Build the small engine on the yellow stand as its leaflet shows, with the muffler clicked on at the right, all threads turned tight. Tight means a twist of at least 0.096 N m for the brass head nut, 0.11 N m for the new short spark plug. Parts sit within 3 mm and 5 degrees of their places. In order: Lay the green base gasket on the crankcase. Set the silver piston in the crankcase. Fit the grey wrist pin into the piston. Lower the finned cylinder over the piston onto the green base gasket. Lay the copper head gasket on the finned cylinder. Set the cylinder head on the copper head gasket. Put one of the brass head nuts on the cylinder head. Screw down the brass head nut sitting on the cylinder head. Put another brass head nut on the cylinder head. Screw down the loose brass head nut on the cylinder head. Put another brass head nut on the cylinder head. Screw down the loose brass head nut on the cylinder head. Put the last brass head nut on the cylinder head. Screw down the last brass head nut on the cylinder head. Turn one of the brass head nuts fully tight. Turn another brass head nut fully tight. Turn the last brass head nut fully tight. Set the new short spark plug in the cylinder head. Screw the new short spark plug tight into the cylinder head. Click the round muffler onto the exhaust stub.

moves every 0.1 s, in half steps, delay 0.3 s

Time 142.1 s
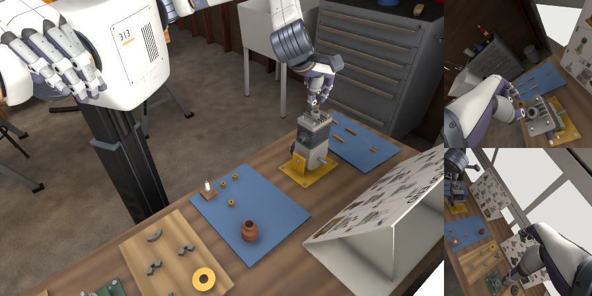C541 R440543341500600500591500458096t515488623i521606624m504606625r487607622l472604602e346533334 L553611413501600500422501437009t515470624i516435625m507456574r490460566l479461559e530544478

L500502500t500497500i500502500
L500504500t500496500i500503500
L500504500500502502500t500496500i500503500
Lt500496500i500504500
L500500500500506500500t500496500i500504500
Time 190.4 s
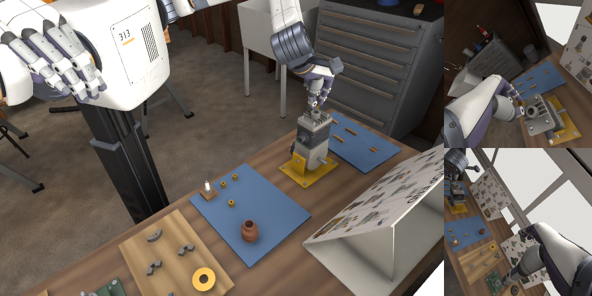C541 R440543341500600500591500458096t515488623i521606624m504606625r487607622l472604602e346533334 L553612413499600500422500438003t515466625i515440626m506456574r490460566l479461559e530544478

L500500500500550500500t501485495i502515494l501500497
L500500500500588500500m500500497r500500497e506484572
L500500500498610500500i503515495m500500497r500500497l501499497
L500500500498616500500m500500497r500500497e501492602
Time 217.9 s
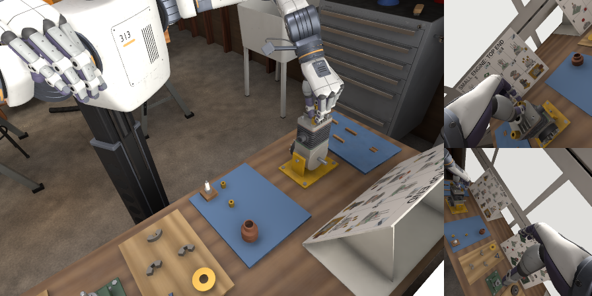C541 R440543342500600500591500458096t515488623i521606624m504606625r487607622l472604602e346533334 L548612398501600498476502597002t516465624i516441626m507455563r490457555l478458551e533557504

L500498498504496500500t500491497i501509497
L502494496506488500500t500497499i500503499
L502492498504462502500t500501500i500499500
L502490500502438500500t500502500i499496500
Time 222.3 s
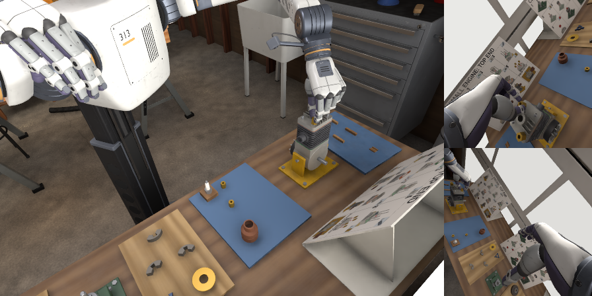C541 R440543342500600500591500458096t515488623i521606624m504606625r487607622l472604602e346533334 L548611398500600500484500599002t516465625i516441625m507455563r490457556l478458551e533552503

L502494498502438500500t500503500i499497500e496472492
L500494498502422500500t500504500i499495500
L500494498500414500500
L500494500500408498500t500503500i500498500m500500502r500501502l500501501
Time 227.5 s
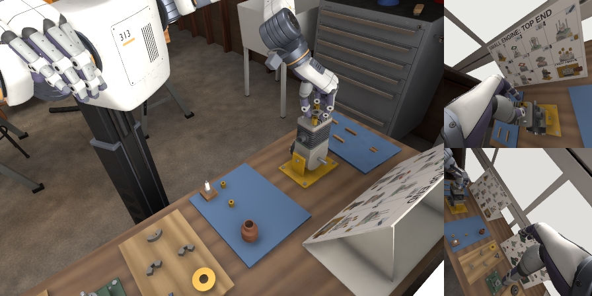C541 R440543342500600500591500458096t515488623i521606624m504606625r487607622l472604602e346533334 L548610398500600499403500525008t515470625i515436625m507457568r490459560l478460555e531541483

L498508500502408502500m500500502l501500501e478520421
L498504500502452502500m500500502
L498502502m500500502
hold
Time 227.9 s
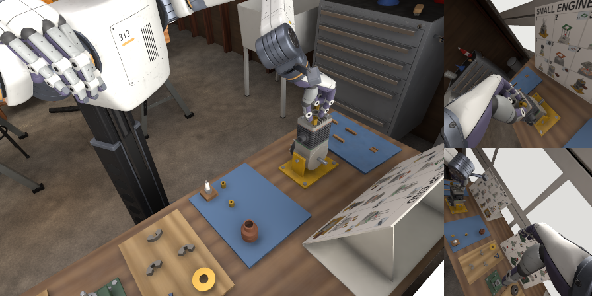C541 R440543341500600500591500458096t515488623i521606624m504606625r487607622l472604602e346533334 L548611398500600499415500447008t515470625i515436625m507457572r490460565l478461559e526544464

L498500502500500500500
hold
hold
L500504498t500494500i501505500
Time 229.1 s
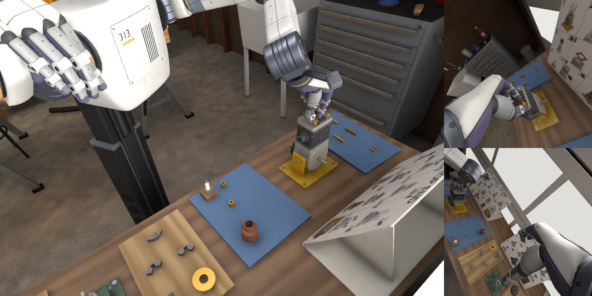C541 R440543341500600500591500458096t515488623i521606624m504606625r487607622l472604602e346533334 L548612398500600500420500440002t515464625i515439626m507457574r490460566l479461559e526545464

L500500500500614500500m500500497r500500497
L502502500498616502500t502485495m500500497r500500497l500500498e517502606
L502500500498614502500m500500497r500500497l500500498
L502500500498608500500e506510586
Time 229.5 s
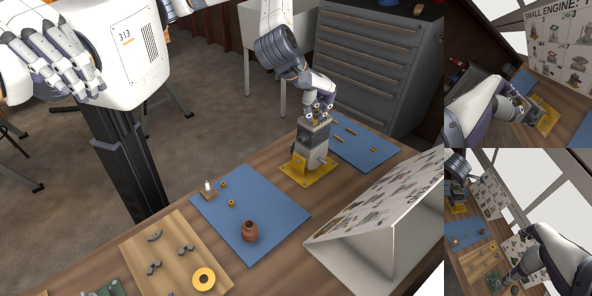C541 R440543342500600500591500458096t515488623i521606624m504606625r487607622l472604602e346534334 L548612398500600501400500498001t515465624i516441626m507457569r490460561l479461556e530542480

L502500500498596500500m500500497r500499498l500499498e500502562
L502500500498588500500
L502500498498580502500
L504500498500574502500t501485495m500499498r499499499l500499499
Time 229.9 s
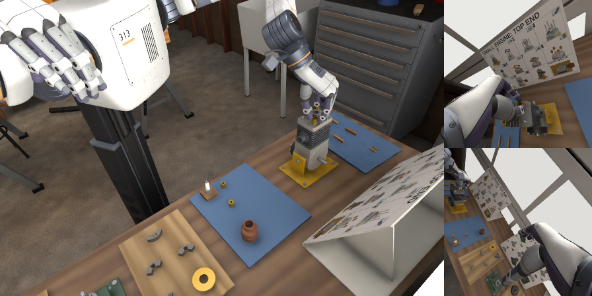C541 R440543342500600500591500458096t515488623i521606624m504606625r487607622l472604602e346534334 L548612398500600501427500569001t515465625i516441625m507456566r490460558l479460553e532543497

L504500498498560502500
L504500498498534502500
Li502512496r500499499l500499499
L502500498500502500500
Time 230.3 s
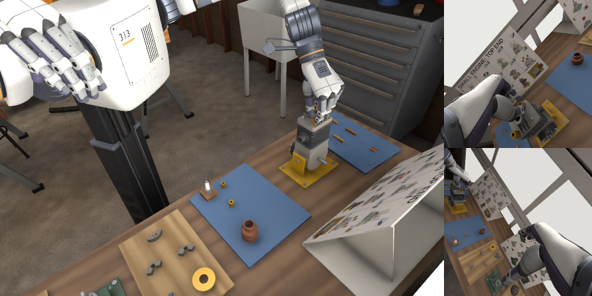C541 R440543342500600500591500458096t515488623i521606624m504606625r487607622l472604602e346533334 L548612398500600501475499597002t516465625i516441625m507456564r490459557l479459552e532549502

L502500498500500500500
hold
L504500496500496502500t500492498i501507498e498488496
L502498496500492502500t500499500i500501500e498484496
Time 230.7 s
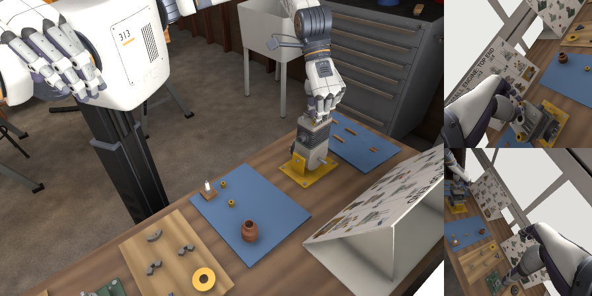C541 R440543342500600500591500458096t515488623i521606624m504606625r487607622l472604602e346533334 L548612398500600500485500599002t516465625i516441625m507455563r490458556l478458551e533550502

L502496496502478500500t500502500i500498500e498482494
L502496498502454500500t500503500i500496500
L502494498502434500500t500503500i500496500
L500494500500422500500t500502499
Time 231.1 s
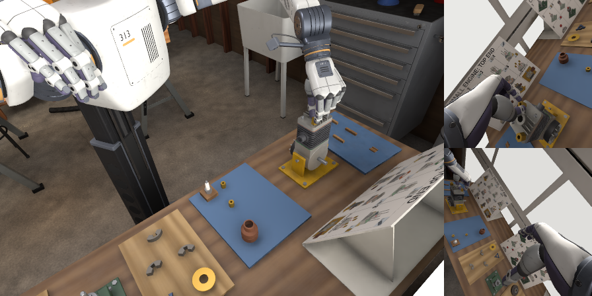C541 R440543342500600500591500458096t515488623i521606624m504606625r487607622l472604602e346533334 L548611398500600500478500598005t516468625i516441626m507455563r490458556l478458551e532548502

L498494500500412500500m500500502r500501502l500501501
L498496500500406500500m500502504r500503503
L500498498500396500500t499500500i499500500m499501507r500501506l501502505
L500500498500388500500m499500504r500501504l501501503e490490410
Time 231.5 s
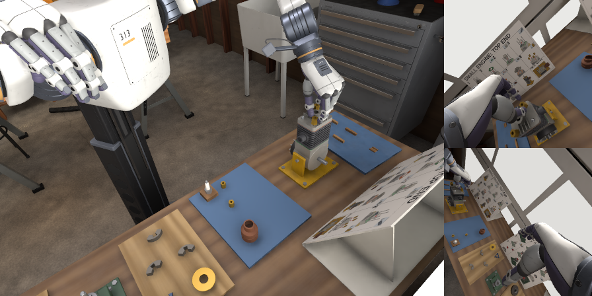C541 R440543342500600500591500458096t515488623i521606624m504606625r487607622l472604602e346533334 L548610398500600500439500579009t516470625i516437626m507455563r490458556l478458551e531541497

L500502498502384500500m500500503r500500503l501501506
L498502500502382500500m500500502r500500502e479502391
L498506500502382500500m500500502r500500502l500501504
L498508500502388500500m500500502r500500502
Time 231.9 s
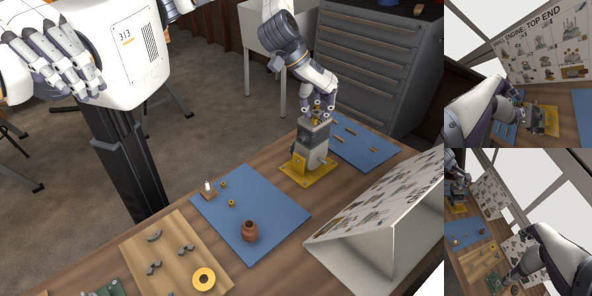C541 R440543342500600500591500458096t515488623i521606624m504606625r487607622l472604602e346533334 L548610398500600499401500517009t515471624i515436626m506457569r490460562l479460555e530539480

L496508500502424502500m500500502r500500502e484524436
L498504500502466502500m500500502r500500502e491508472
Lm500500502
hold
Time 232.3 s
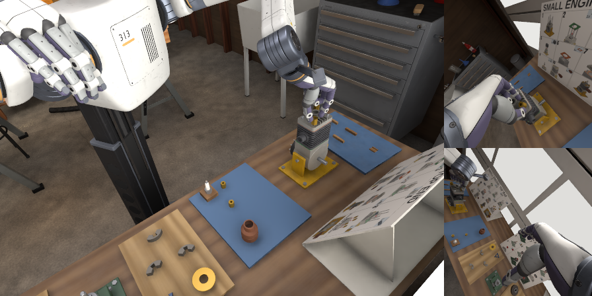C541 R440543341500600500591500458096t515488623i521606624m504606625r487607622l472604602e346533334 L548611398500600500418500442009t515470624i515436626m507457571r490460564l478461559e526543463

Lt500495500i501506500m500499502
L500502500500502500500
L500506500t500495500i501506500
L500506500500504500500t500495500i500501499
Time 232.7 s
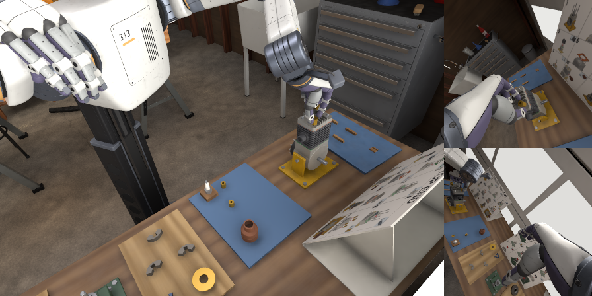C541 R440543342500600500591500458096t515488623i521606624m504606625r487607622l472604602e346533334 L548611398500600500423500436008t515470624i515437626m507457573r490460566l478461560e525543462

Lt500498499i501505498
L500500500500506500500t500493498i501510497m500500498r500499499l501500499
L500500500500512500500t501489496i503516495m500500497r500500497l501500497
L500500500500546500500t501486495i503517494m500500497
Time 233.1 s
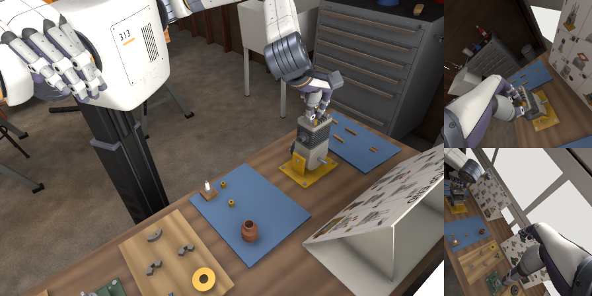C541 R440543342500600500591500458096t515488623i521606624m504606625r487607622l472604602e346533334 L548612398500600500421500438003t515465625i516439626m507456575r490460566l478461560e525543462

L500500500500586500500m500500497r500500497l501500497e516474566
L500500500498610500500m500500497r500500497l501499497
L500500500498614500500i502515495m500500497r500500497
L500500500500614500500m500500497r500500497l500500498e517500602
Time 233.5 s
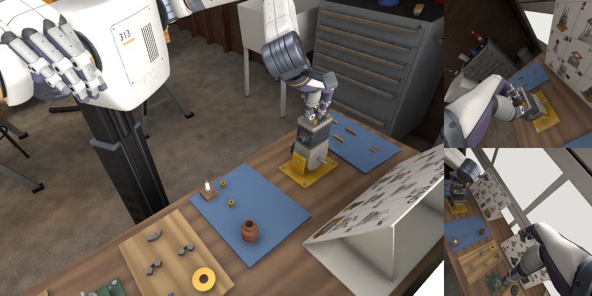C541 R440543341500600500591500458096t515488623i521606624m504606625r487607622l472604602e346534334 L548612398500600501410500457001t515465624i516441626m507456572r490460563l479461557e527541469

L500500500500614500500m500500497r500499497l500500498
L500500500500608500500e508510586
L500500500498596502500m500500497r500499498l500499498e502504564
L502500500500588502500
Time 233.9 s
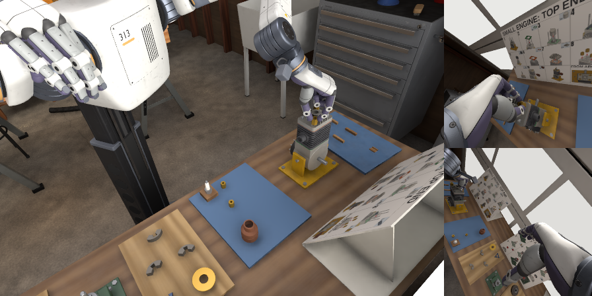C541 R440543342500600500591500458096t515488623i521606624m504606625r487607622l472604602e346534334 L548612398500600501406500535002t515465624i516442626m507456568r490460559l479461554e531540489

L502500500500580502500t502486495m500500497r499499499l500499499
L502500500498574500500
L502500500498564500500
L502500500498542500500i502514495m500499499r500499499l500499499
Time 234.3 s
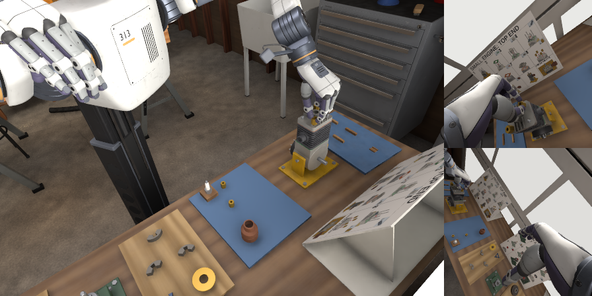C541 R440543342500600500591500458096t515488623i521606624m504606625r487607622l472604602e346534334 L548612398500600501450499586002t515466624i516442626m507456565r491459557l479460552e531542500

hold
hold
Li502513495r500499500
L502498498500496500500t500493498i501506498
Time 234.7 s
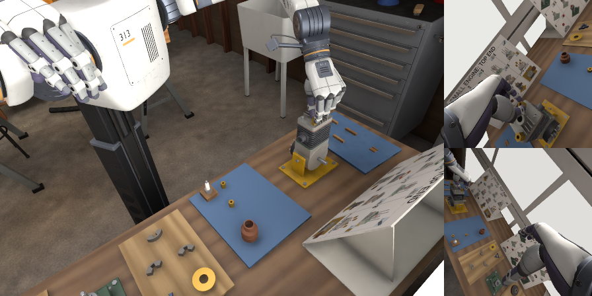C541 R440543342500600500591500458096t515488623i521606624m504606625r487607622l472604602e346533334 L548612398500600500484500599002t516466624i516442626m507455563r490458556l478459551e532548502

L502498498500488500500t500501500i500499500r500501500
L500496498500466500500t500502500i500497500r500501500
L500494500502444500500t500504500i499496500e494466490
L498492500502430500500i499496500
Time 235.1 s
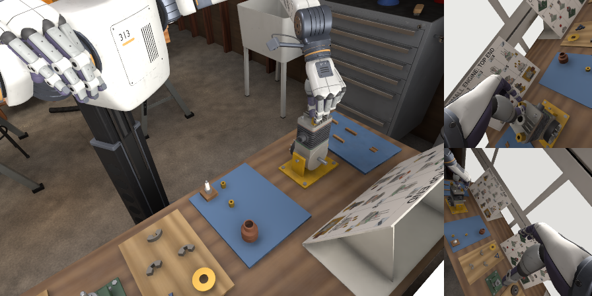C541 R440543342500600500591500458096t515488623i521606624m504606625r487607622l472604602e346533334 L548612398500600500481500598004t516467624i516442626m507455562r490458556l478458551e532548502

L498494500500420500500t500501500i499496500m500500502r500500501l500501501
L500496500500412500500i500498500m500502504r500502503l500501503
L500500500500404500500t499499500m500502508r500501506l501502506
L500498498500394500500t499500500m500501504r500501504e492484418
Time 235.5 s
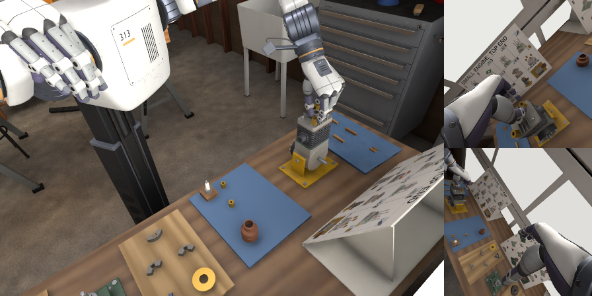C541 R440543342500600500591500458096t515488623i521606624m504606625r487607622l472604602e346533334 L548610398500600500439500579010t516471624i515437626m507455563r490458556l478459551e531541498

L498500498500388500500m500500502l500500502
L498502498502382500500m499500502r500500502l500500502e483496396
L498506500502382500500
L498506500502384500500r500500502e475516395
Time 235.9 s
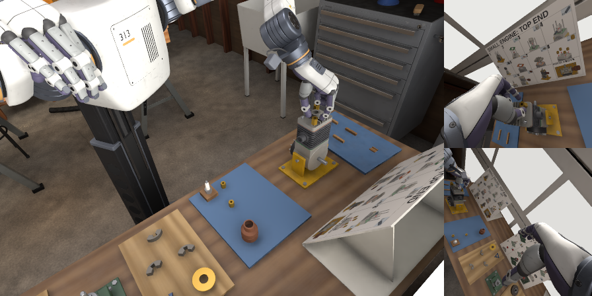C541 R440543342500600500591500458096t515488623i521606624m504606625r487607622l472604602e346533334 L548610398500600499402500519009t515470624i515436626m507457569r490460562l479460556e530538483

L496508500502400500500m500500502r500500502l500500502
L496506500502442502500m500500502r500500502
L498504500502480502500m500500502r500500502
Lm500500502
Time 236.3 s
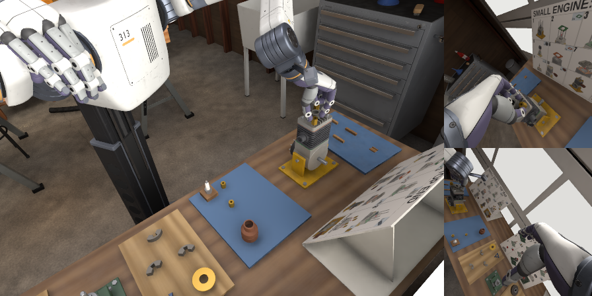C541 R440543341500600500591500458096t515488623i521606624m504606625r487607622l472604602e346533334 L548611398501600499413500450009t515470624i515436626m506457571r490460564l478461558e526541464

Lm500499502
hold
hold
hold
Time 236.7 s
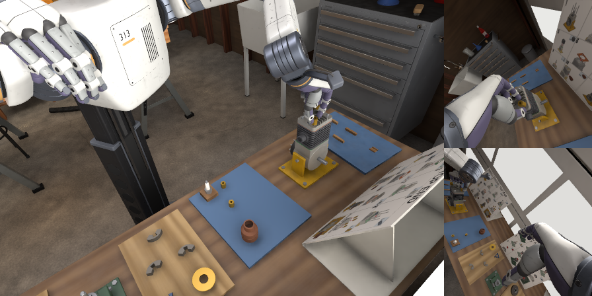C541 R440543342500600500591500458096t515488623i521606624m504606625r487607622l472604602e346533334 L548611398500600500422500437009t515470624i515436626m506457574r490460566l478461559e525542462

hold
hold
L502504500t500495500i500506500
L502506500498502500500
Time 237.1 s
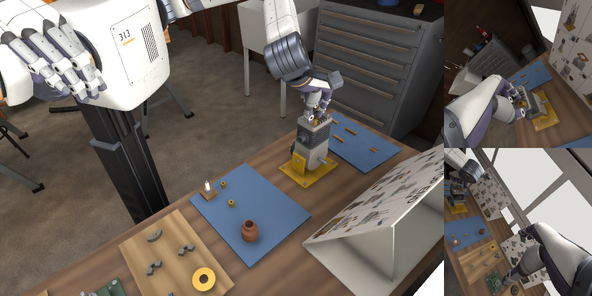C541 R440543341500600500591500458096t515488623i521606624m504606625r487607622l472604602e346533334 L548611398500600500422500437009t515470624i515436626m506456574r490460566l478461559e525542462

Lt500495500i501506500
L500500500500504500500t500496500i500501499
L500500500500506500500t500497499i501506498
L500500500500514500500t501492497i502511496m500500498r500500498l501500499
L500500500500550500500t501487495i503516495m500500497r500500497l501500497
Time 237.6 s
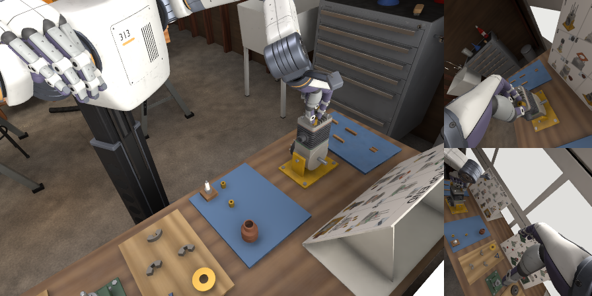C541 R440543342500600500591500458096t515488623i521606624m504606625r487607622l472604602e346533334 L548612398500600500422500438003t515466625i516440626m506456574r490460566l478461559e525543462

L500500500500590500500t501486495m500500497e518478569
L500500500500610500500i502515495m500500497r500500497l501500497
L500500500500616500500m500500497r500500497e519486601
L500500500500616500500m500500497r500500497l500500498
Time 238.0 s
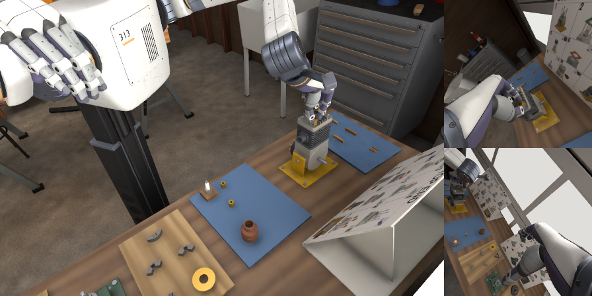C541 R440543341500600500591500458096t515488623i521606624m504606625r487607622l472604602e346533334 L548612398500600500409500458002t515465624i516441626m506456572r490460564l479460557e527540470

L500500500498612500500m500500497r500500497l500500498e513510600
L502500500498604500500
L502500502498594502500m500500497r500499497l500499498e502504562
L502500500500586502500
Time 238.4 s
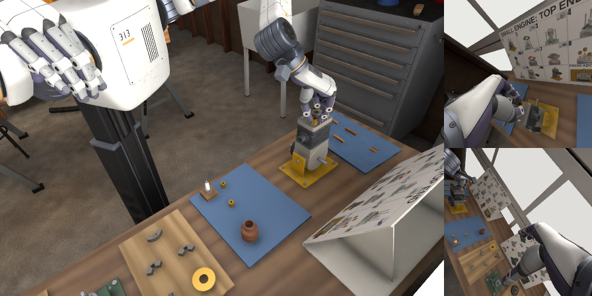C541 R440543341500600500591500458096t515488623i521606624m504606625r487607622l472604602e346534334 L548612398500600501412500547002t515466624i516442625m506456568r491460560l479460554e531540489

L502500500500578500500t502486495m500500497l500499498
L504500500498574500500m500500497r499499499
L504500500498564502500
L504500500498538502500
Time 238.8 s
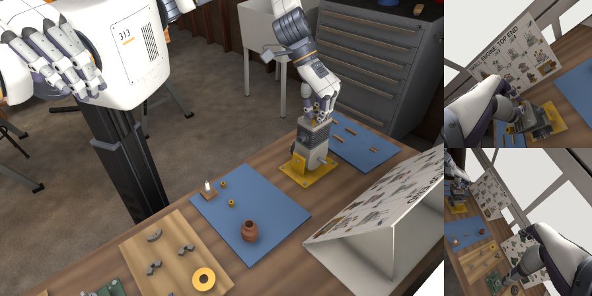C541 R440543341500600500591500458096t515488623i521606624m504606625r487607622l472604602e346533334 L548612398500600501450499587002t515466624i516442625m506456566r491459557l479459552e531542499

Lt500486495m500499499r500498499l500499499
hold
hold
L502498498502496500500t499491497i501509497
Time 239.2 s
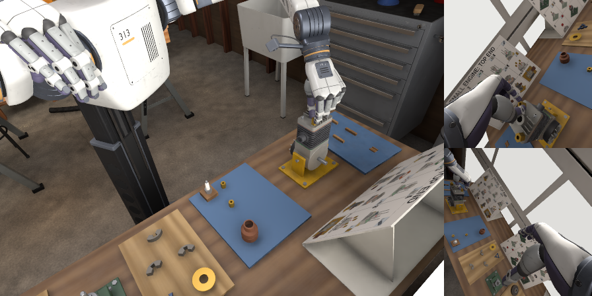C541 R440543342500600500591500458096t515488623i521606624m504606625r487607622l472604602e346533334 L548612398500600499485501599002t517466624i516442625m506455563r490458556l478459551e532548502

L502496498502488500500t500498499i500502499r500501500
L502494498500464500500t500501500i500498500
L502492500500442500500t500503500i499496500e494468492
L498492500500430500500e494472484
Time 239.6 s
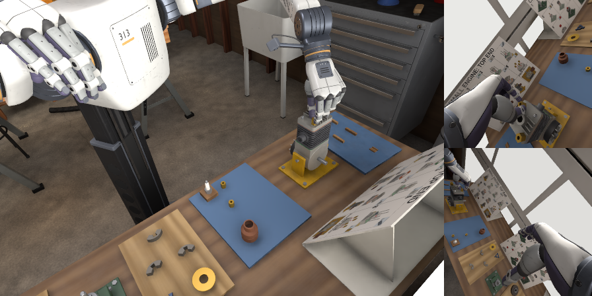C541 R440543342500600500591500458096t515488623i521606624m504606625r487607622l472604602e346533334 L548612398500600500481500598004t517467624i516442625m507455562r490457556l478458550e532547501

L498496500500420500500t500502500i500497500
L500498500500414500500t499500500i500497500m500502503r500500503l500502504
L500498498500404500500m500503505r500501503l500501503e494478436
L498498498500394500500t498500500m500501505r500502507l501502505
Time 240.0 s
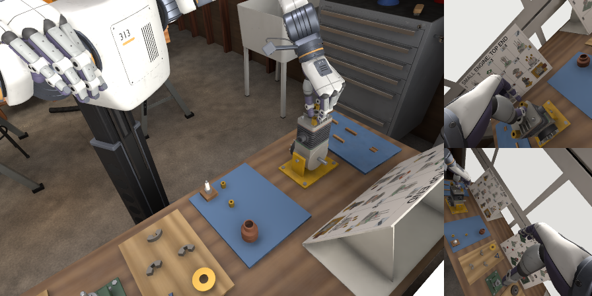C541 R440543342500600500591500458096t515488623i521606624m504606625r487607622l472604602e346534334 L548611398500600500445500584008t517470624i515439625m507455562r490458556l478458550e531541498

L498500498500386500500m500500504r500500504e487486402
L498504500502384502500m500498505r500500503l500500502
L498504500502384502500r500500502l500500502e479508393
L498508500502382502500m500499503
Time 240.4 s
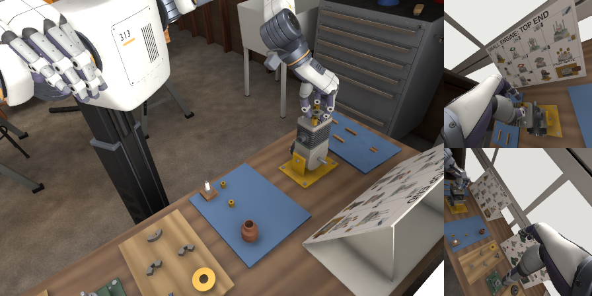C541 R440543342500600500591500458096t515488623i521606624m504606625r487607622l472604602e346533334 L548610398500600499404501529009t516470624i515436625m507457567r490460561l478460555e530538483

L498508498502400500500m500500502r500500502l500500502
L496506500502442500500r500500502l500500502
Lm500501501
L498500502m500501501
